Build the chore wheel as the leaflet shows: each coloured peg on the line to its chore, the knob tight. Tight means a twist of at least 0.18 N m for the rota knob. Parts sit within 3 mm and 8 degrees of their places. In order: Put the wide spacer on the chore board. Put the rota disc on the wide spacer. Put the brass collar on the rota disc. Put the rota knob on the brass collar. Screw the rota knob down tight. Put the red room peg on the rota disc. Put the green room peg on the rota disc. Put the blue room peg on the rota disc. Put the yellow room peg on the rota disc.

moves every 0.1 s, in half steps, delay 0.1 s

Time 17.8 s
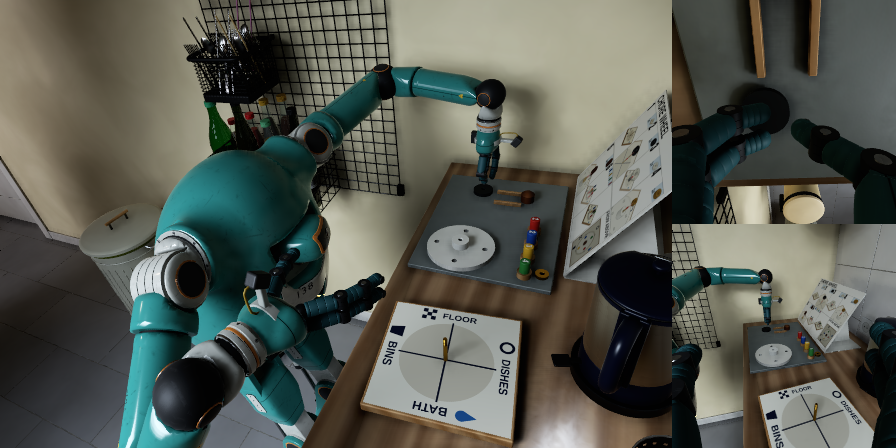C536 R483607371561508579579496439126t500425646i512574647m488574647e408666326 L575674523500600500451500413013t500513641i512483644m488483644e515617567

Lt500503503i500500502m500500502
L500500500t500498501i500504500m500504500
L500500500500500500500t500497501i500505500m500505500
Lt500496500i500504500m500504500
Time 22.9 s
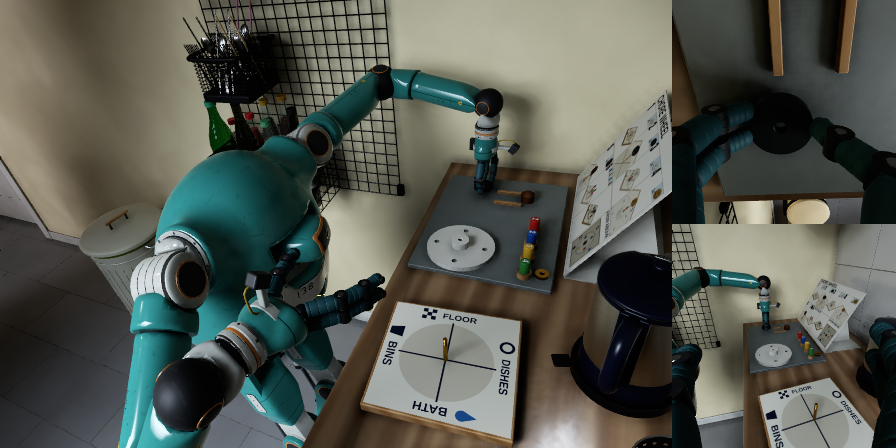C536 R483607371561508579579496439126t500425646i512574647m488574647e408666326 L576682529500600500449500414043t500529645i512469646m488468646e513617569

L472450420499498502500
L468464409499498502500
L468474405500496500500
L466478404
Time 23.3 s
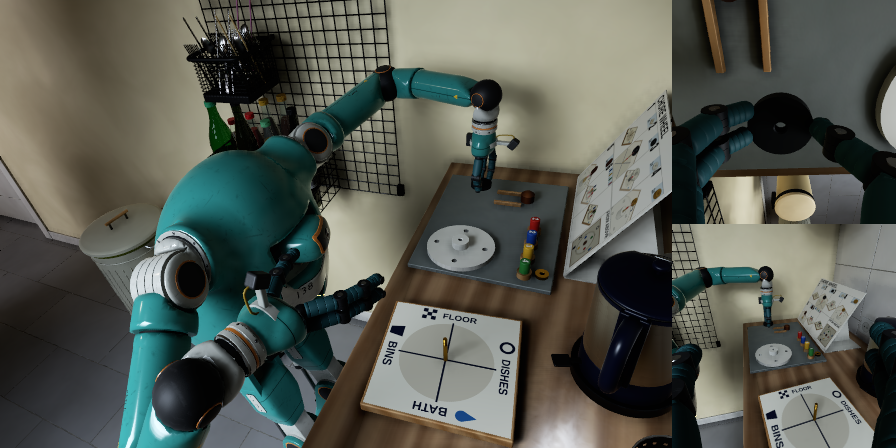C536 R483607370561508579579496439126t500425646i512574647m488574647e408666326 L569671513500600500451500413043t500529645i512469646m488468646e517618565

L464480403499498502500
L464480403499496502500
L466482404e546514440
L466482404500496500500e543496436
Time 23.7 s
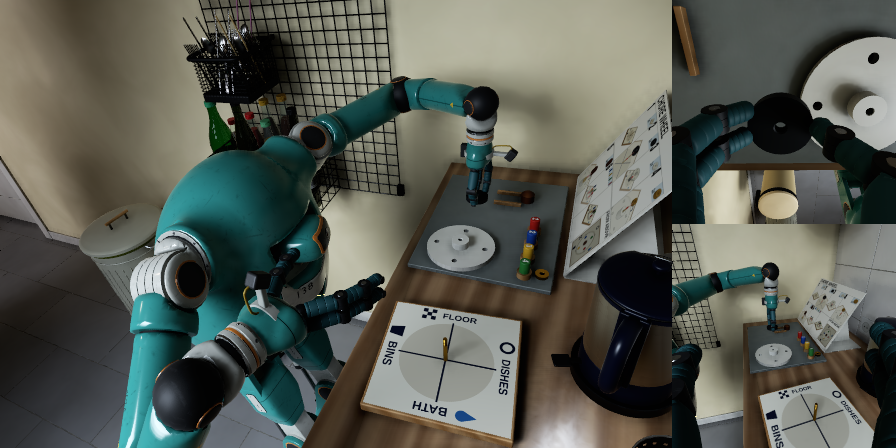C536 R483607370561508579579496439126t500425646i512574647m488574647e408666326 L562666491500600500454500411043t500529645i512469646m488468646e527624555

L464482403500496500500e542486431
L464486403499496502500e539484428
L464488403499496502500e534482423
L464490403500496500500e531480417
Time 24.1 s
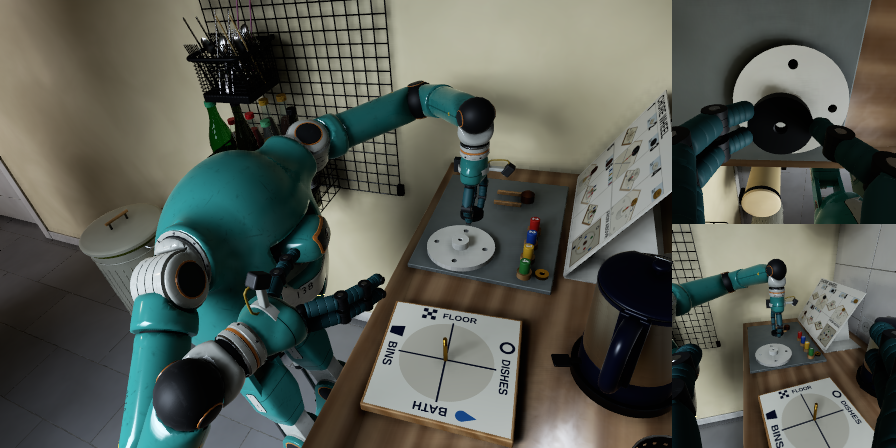C536 R483607370561508579579496439126t500425646i512574647m488574647e408666326 L554662470500600500456500410043t500529645i512469646m488468646e536622540

L464490403500496500500e528486414
L464492403500496500500e521480413
L464494403498496499500e516478410
L464494403498496499500e509486407
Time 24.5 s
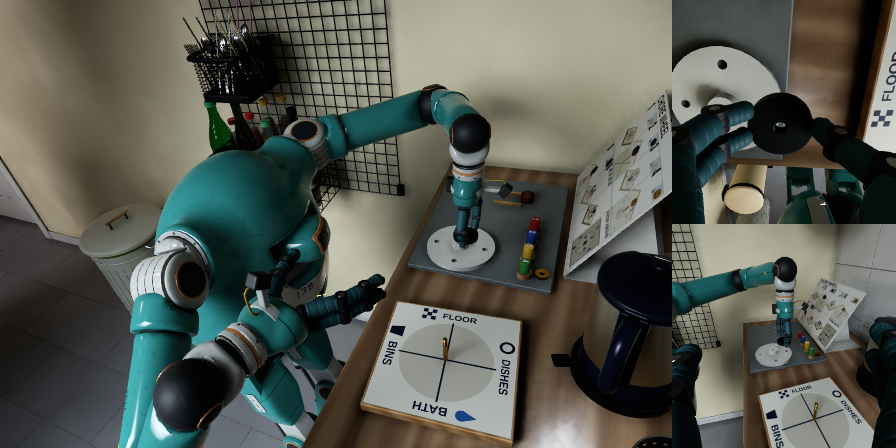C536 R483607370561508579579496439126t500425646i512574647m488574647e408666326 L546660448500600501459501409043t500529645i512469646m488468646e543618520

L464500403500496500500
L465498401
L464502403500496500500
L464500403
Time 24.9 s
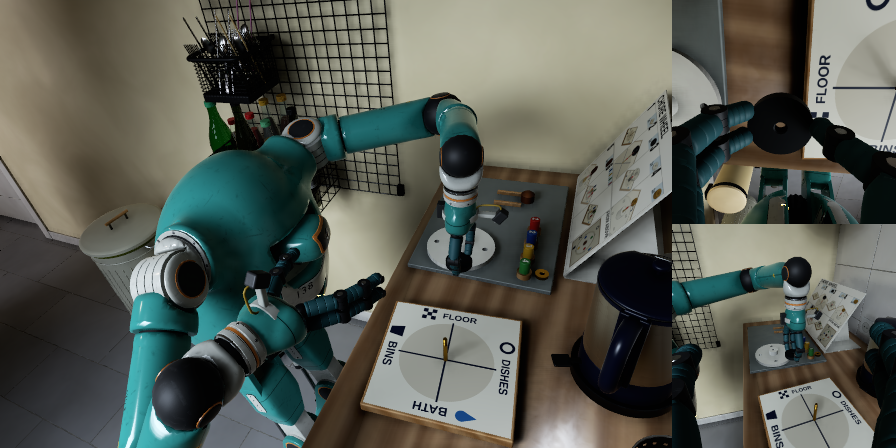C536 R483607371561508579579496439126t500425646i512574647m488574647e408666326 L538660426500600501462501408043t500529645i512469646m488468646e544616499

L464502403498498499500
L464504403498498499500
L465508406498496499500
L470516419
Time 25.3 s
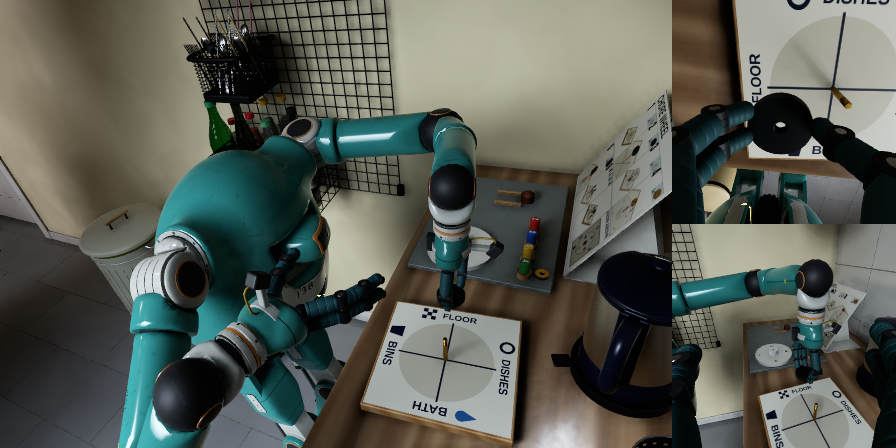C536 R483607370561508579579496439126t500425646i512574647m488574647e408666326 L530660405500600501464501407043t500529645i512469646m488468646e539615477

L480522444
L490520471
L496510489
hold
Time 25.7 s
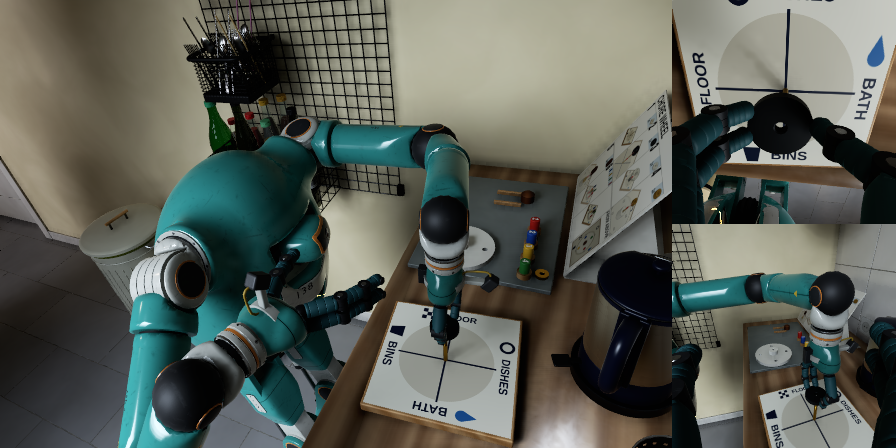C536 R483607370561508579579496439126t500425646i512574647m488574647e408666326 L525664391500600501465501406043t500529645i512469646m488468646e533617465

L500500500
hold
L500502500
L500506500
L501510498
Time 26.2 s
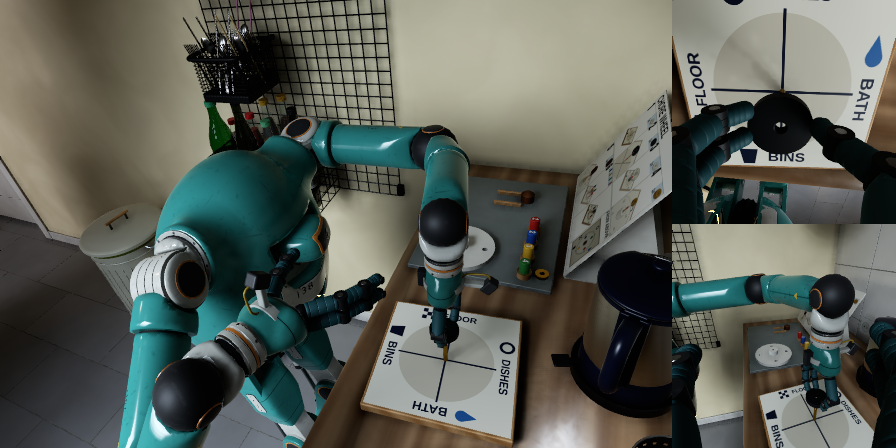C536 R483607370561508579579496439126t500425646i512574647m488574647e408666326 L525665391500600500465500406043t500529645i512469646m488468646e533617464

L501510498
L501510498
L500510500
L500510500502500501500
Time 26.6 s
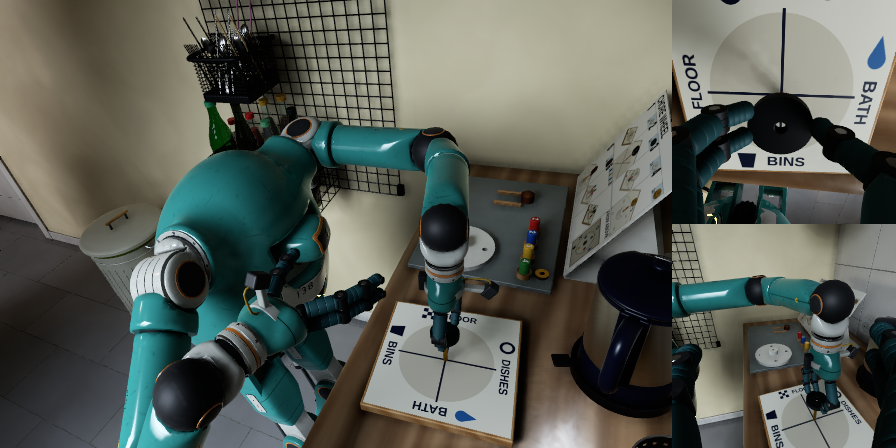C536 R483607370561508579579496439126t500425646i512574647m488574647e408666326 L525667391500600500465500406043t500529645i512469646m488468646e533618464

L501508498
L500508500
L500506500
L500506500
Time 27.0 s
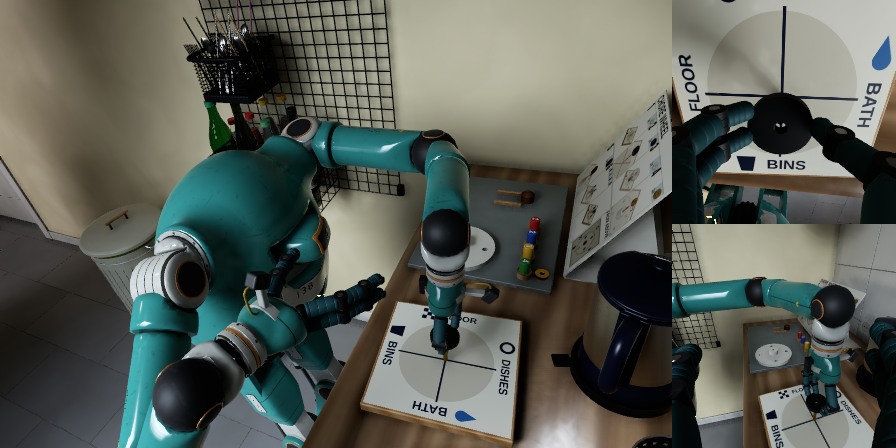C536 R483607370561508579579496439126t500425646i512574647m488574647e408666326 L525669391500600501465501406043t500529645i512469646m488468646e533619464

L500508500
L500508500
hold
hold
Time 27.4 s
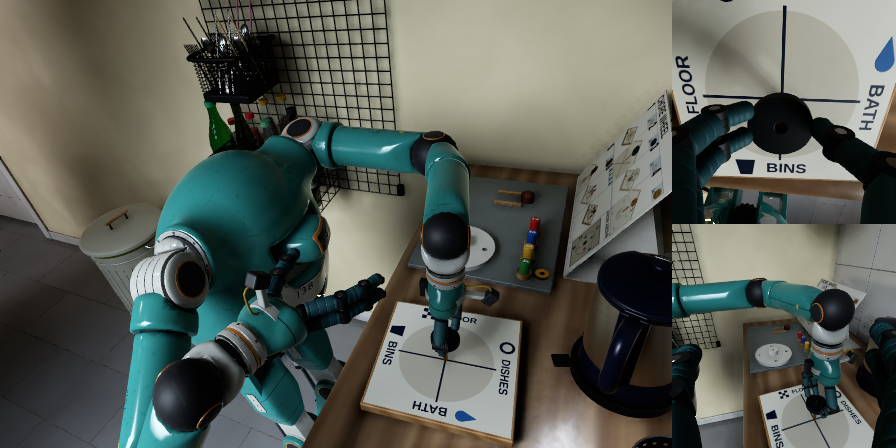C536 R483607370561508579579496439126t500425646i512574647m488574647e408666326 L526670391500600501465501406043t500529645i512469646m488468646e533620464

hold
L500514500
L500528500
L499542502
L500546500
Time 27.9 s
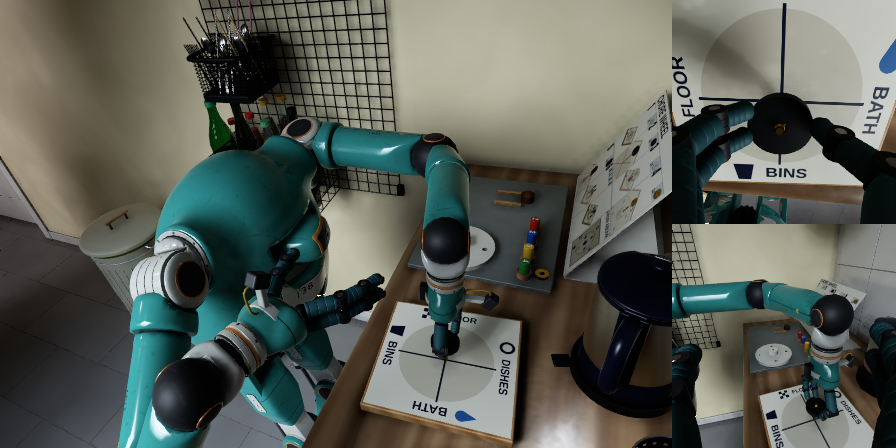C536 R483607370561508579579496439126t500425646i512574647m488574647e408666326 L525674391500600501465501406043t500529645i512469646m488468646e533622464

L500542500
L500530500
L500522500
L500516500
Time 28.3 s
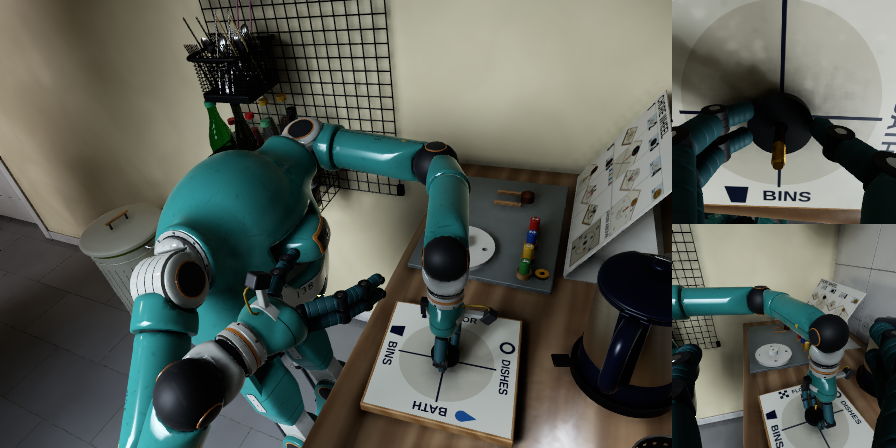C536 R483607370561508579579496439126t500425646i512574647m488574647e408666326 L525682391500600501465501406043t500529645i512469646m488468646e533627464

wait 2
Lt500489497i500509498m500510498
Lt500496499i500503499m500504499
Lt500501500i500499500m500499500
Lt500502500i500498500m500498500
Lt500503500i500497500m500497500
Lt500504500i500496500m500496500
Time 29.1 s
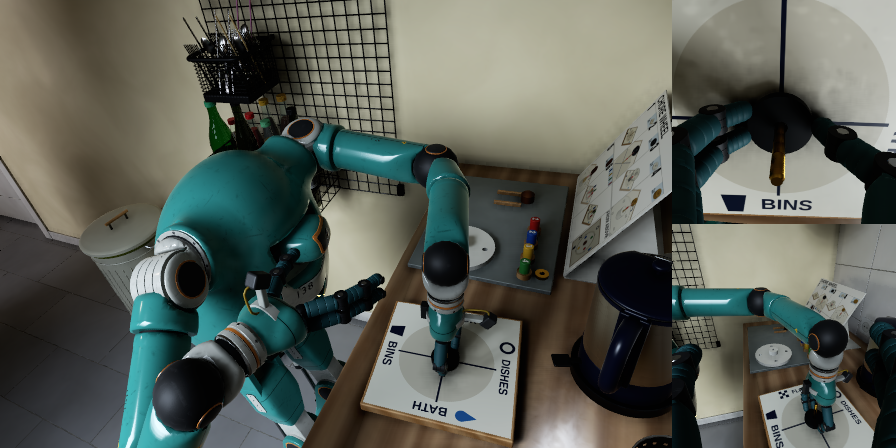C536 R483607370561508579579496439126t500425646i512574647m488574647e408666326 L525684391500600501465501406046t500530645i512468646m488466646e533628464

Lt500509500i500494500m500494500
Lt500507500i500496500m500497500
Lm500499500
Lm500501500
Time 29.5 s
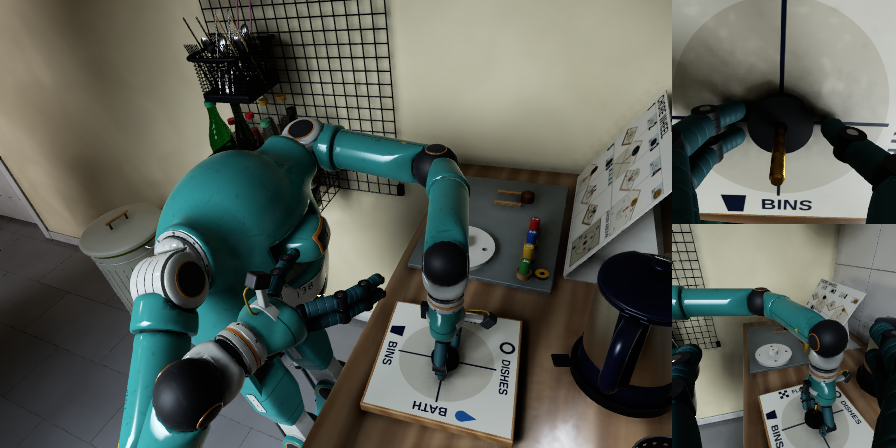C536 R483607370561508579579496439126t500425646i512574647m488574647e408666326 L526684391500600501465501406060t500539645i512462646m488461646e533628464

L500498500
L500480500
L500456500
L501430503497500496500
L504416511492500494500
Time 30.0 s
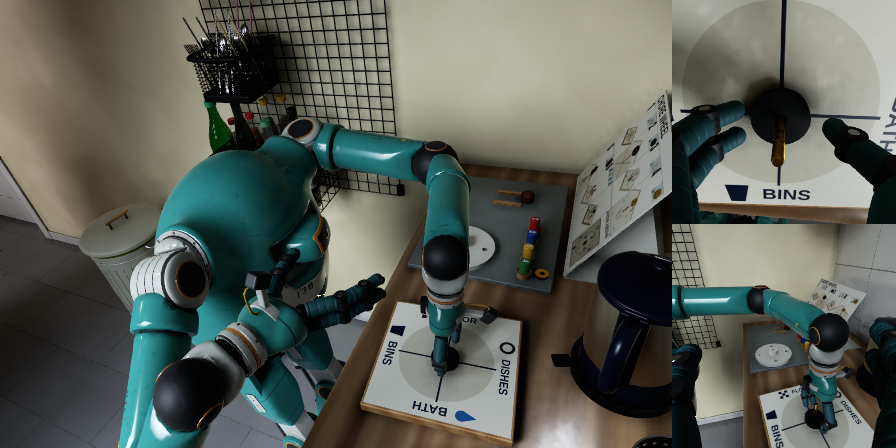C536 R483607370561508579579496439126t500425646i512574647m488574647e408666326 L525681391500600501465501406060t500539645i512462646m488462646e533625464

L509430533483500490500
L514458555475502484500
L516480565470502479500
L514490564470502479500
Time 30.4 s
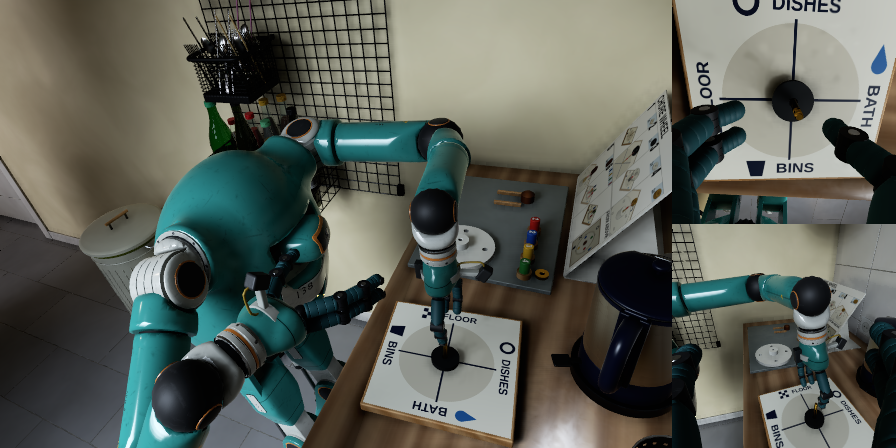C536 R483607370561508579579496439126t500425646i512574647m488574647e408666326 L527665397509599488464492407060t500539645i512462646m488462646e539618476

L513498561473502478500
L514500564475502477500
L519500577483502479500
L523502591494502484500
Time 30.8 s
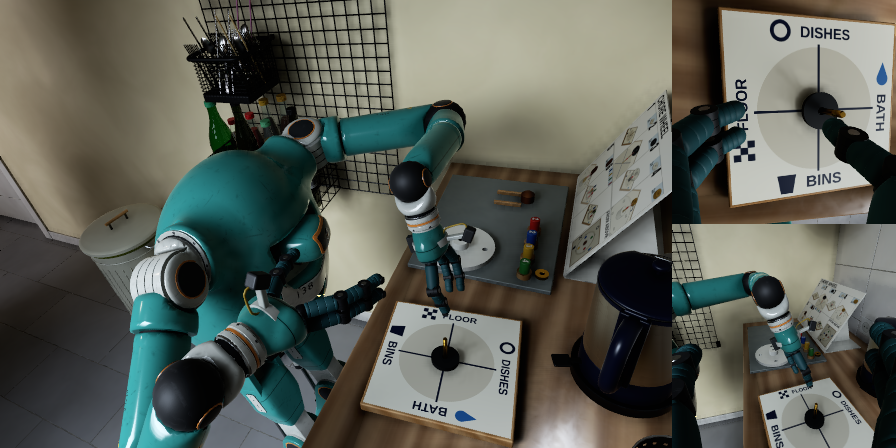C536 R483607370561508579579496439126t500425646i512574647m488574647e408666326 L531664411526591467460479411060t500539645i512462646m488462646e544619499

L527504597510502494500
L530506600522502504500
L531506599526502510500
L531508599523502511500
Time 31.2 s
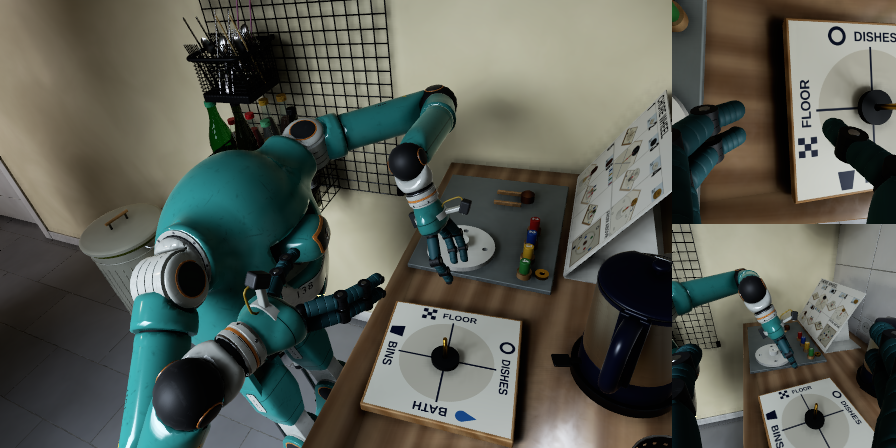C536 R483607371561508579579496439126t500425646i512574647m488574647e408666326 L537664432531590470457485411060t500539645i512462646m488462646e542617520

L530510600522504510500
L530512600520504509500
L531514599515502510500
L528518591514502509500e462486571
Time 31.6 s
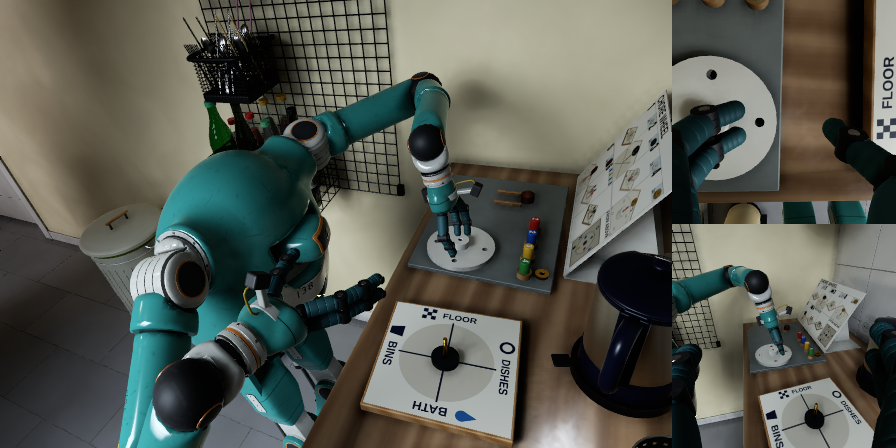C536 R483607370561508579579496439126t500425646i512574647m488574647e408666326 L543667455523596485456497410060t500539645i512462646m488462646e537615538

L522520570511502505500
L515518547507500503500
L507512523
hold
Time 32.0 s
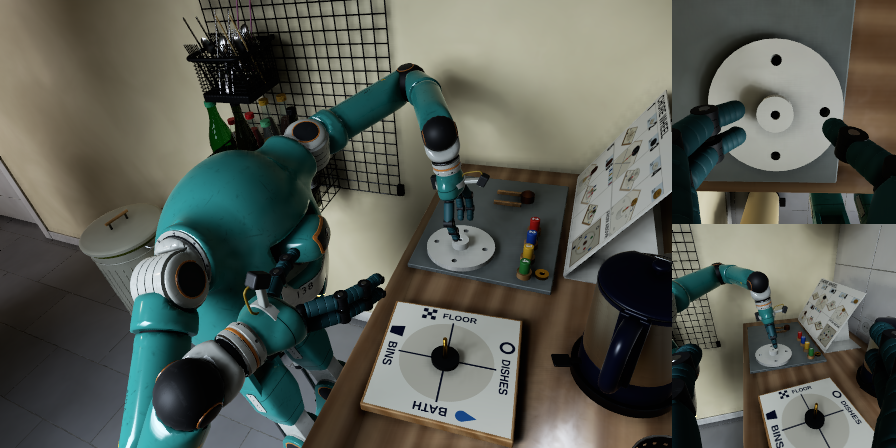C536 R483607371561508579579496439126t500425646i512574647m488574647e408666326 L548671471518598492455501411060t500539645i512462646m488462646e530613550

hold
hold
hold
L502510501502500505500
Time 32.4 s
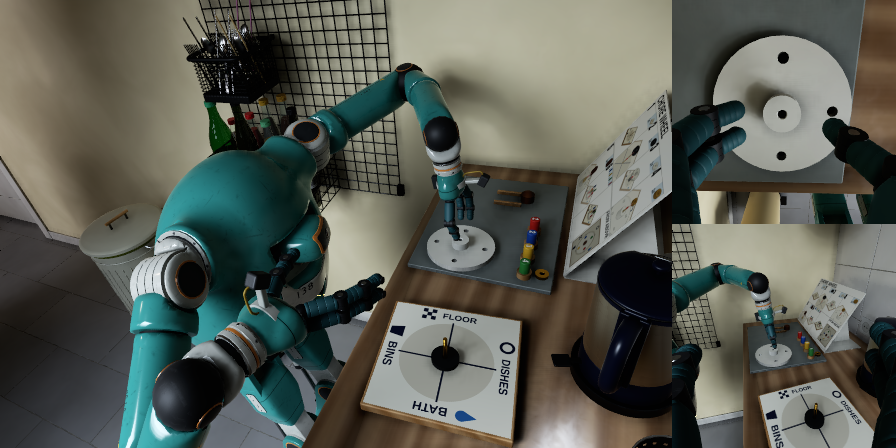C536 R483607370561508579579496439126t500425646i512574647m488574647e408666326 L548671472518598493455502411060t500539645i512462646m488462646e529613550

L502522501505500513500
L504528500507500519500
L504528500508498520500
L502528501507498517500
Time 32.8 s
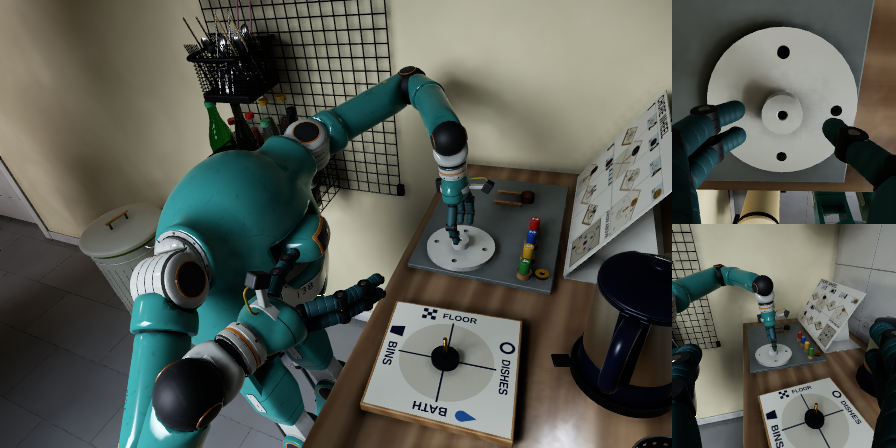C536 R483607370561508579579496439126t500425646i512574647m488574647e408666326 L549675472509599496455500411060t500539645i512462646m488462646e531615548

L500528500506500512500
L500526500
L500522500
L500512500
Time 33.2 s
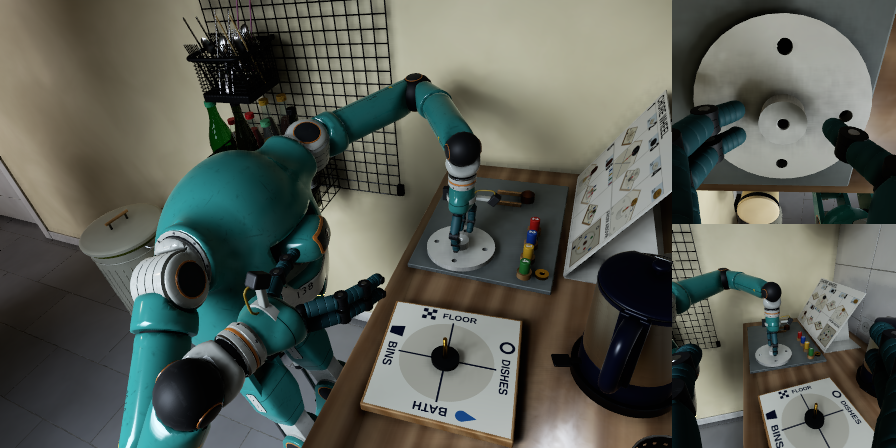C536 R483607370561508579579496439126t500425646i512574647m488574647e408666326 L549681472500600500456500410060t500539645i512462646m488462646e534619545

L500504500
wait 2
Lt500496500i500504500m500504500
Lt500495500i500505500m500505500
Lm500505500
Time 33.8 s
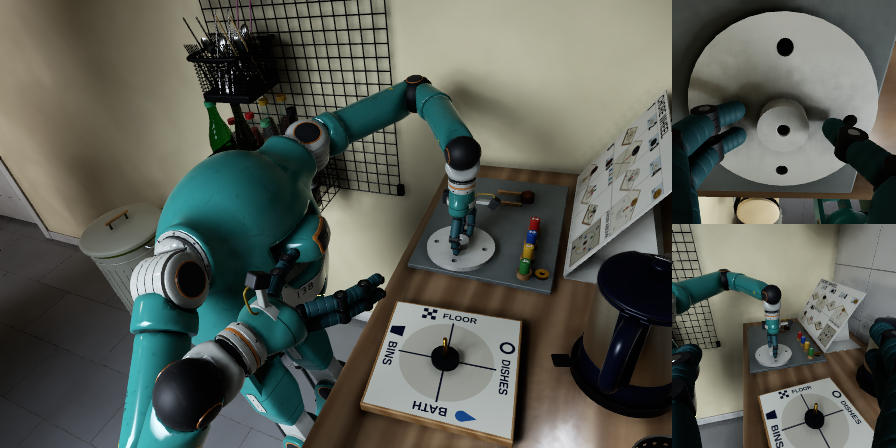C536 R483607370561508579579496439126t500425646i512574647m488574647e408666326 L549683472500600500456500410059t500539645i512463646m488463646e534620545

Lt500495500i500504500m500505500
Lt500495500i500504500m500505500
Li500504500m500505500
Lt500496500i500504500m500505500
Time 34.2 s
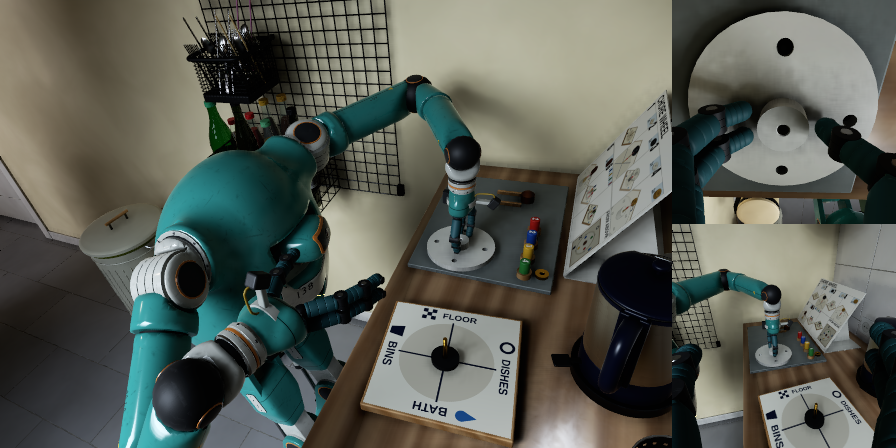C536 R483607370561508579579496439126t500425646i512574647m488574647e408666326 L549683472500600500456500410047t500532645i512468646m488469646e534620545

Lt500496500i500504500m500505500
Lt500496500i500504500m500505500
Lt500496500i500504500m500505500
Lt500501500i500504500m500505500
